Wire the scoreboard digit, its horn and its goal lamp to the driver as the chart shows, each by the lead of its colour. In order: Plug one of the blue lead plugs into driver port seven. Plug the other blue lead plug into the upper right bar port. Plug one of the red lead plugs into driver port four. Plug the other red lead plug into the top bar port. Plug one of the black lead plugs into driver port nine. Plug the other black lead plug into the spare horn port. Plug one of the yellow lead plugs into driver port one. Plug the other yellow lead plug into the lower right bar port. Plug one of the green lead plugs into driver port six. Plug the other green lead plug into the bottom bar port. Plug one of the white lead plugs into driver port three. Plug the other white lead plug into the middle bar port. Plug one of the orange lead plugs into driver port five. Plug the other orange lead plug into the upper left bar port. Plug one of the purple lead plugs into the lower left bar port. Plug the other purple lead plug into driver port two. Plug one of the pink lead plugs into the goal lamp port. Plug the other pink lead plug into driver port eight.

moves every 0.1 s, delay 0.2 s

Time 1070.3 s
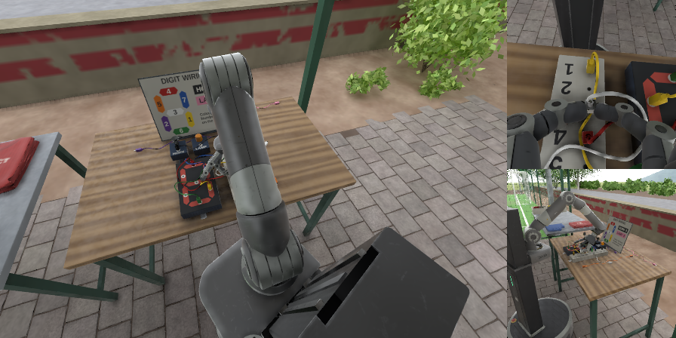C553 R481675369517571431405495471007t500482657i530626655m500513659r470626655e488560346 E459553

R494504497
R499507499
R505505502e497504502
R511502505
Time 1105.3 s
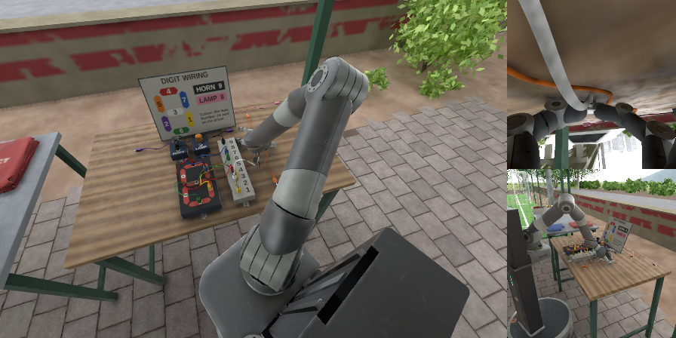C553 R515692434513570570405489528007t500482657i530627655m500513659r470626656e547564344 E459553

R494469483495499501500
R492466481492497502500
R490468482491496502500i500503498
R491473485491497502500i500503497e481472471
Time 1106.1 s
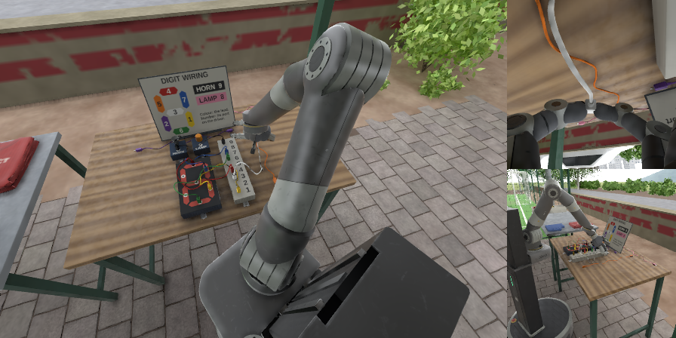C553 R509669421506583556404490525007t500482657i530623659m500513660r470626656e538542322 E459553

R488477488489497502500e523503489
R486477487488496502500e523504492
R485476486488496502500e517504495
R478472484484496502500e511505501
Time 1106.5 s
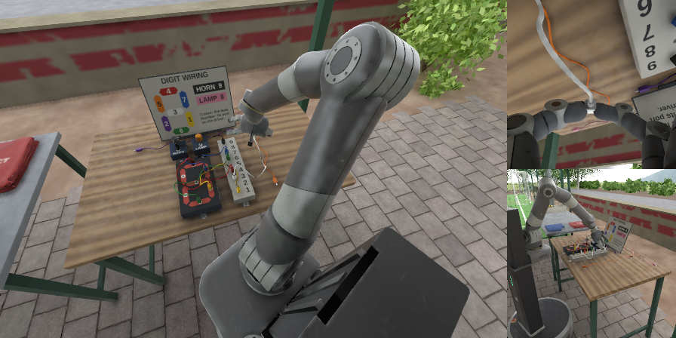C553 R504659415501590543403491521007t500482657i530623659m500513660r470626656e546541316 E459553

R467466481478494503500e502507510
R456468480475492504500e494511525
R448474482474492503500e486518540
R447484487475493502500e478524549
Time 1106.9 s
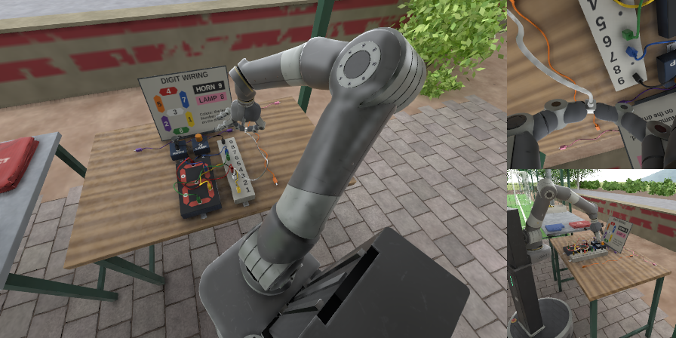C553 R490646407495599516401492514007t500482657i530623659m500513660r470626656e547544320 E459553

R449494491477494501500e471528551
R450500492478494501500e465531551
R448506489477494500500e459536549
R447512485477494500500e455539545
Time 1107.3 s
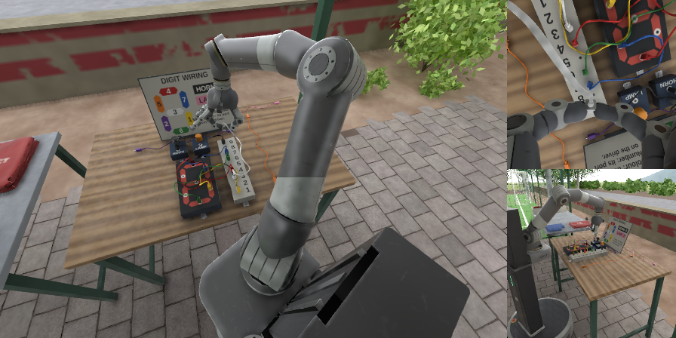C553 R467642401493598480400494507007t500482657i530623659m500513660r470626656e535555341 E459553

R451520479478494499500e456540537
R458527472479495499500e461540530
R469532469481495499500e473536522
R481533469485496499500
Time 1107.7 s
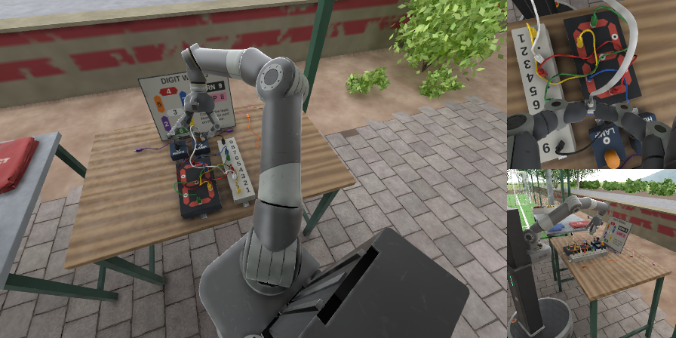C553 R446650391497585447400496499007t500482657i530623659m500513660r470626656e516573358 E459553

R490530472488497499500
R495525476491498500500
R499521481494499500500
R501515486497500500500
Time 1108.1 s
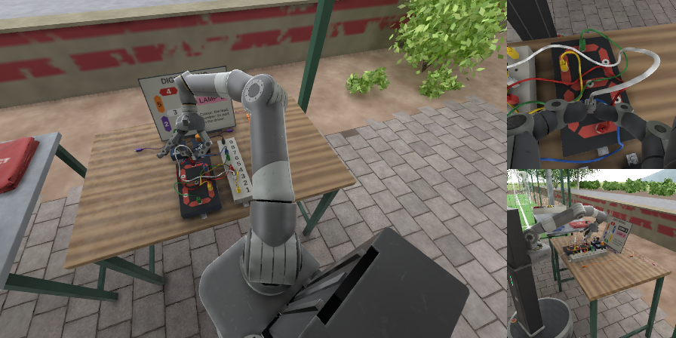C553 R440663379501573432400497495007t500482657i530623659m500513660r470626656e511584364 E459553

R501507493
hold
R500500500500500500500
hold
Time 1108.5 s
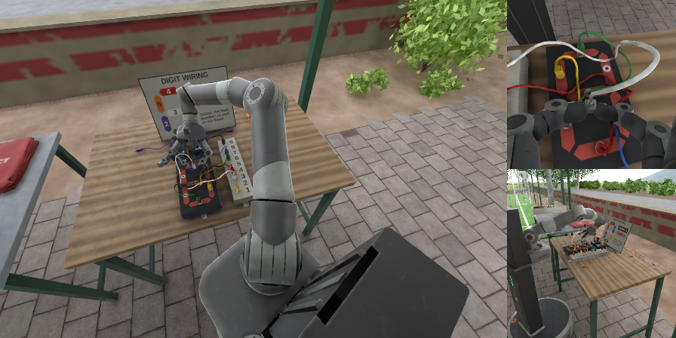C553 R440667375501571430400497495007t500482657i530623659m500513660r470626656e512586365 E459553

hold
hold
R500503495
R499507489499500500500
R499510485
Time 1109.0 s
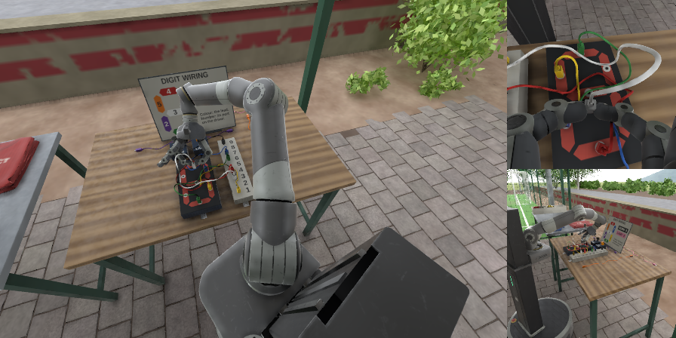C553 R440667375502571429400497494007t500482657i530623659m500513660r470626656e512586365 E459553

R498512484
R499513487e505507503
R499513490
R500512495
